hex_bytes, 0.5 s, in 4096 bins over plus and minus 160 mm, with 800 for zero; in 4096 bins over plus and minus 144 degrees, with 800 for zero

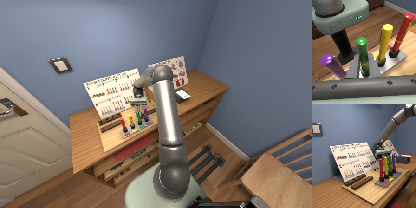R -121 570 449, 4 52 -85, -100 0 -4, 16. Base. Camera 689, 0 71 70, 100 0 0

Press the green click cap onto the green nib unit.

80C8017F7800800800B90800800800
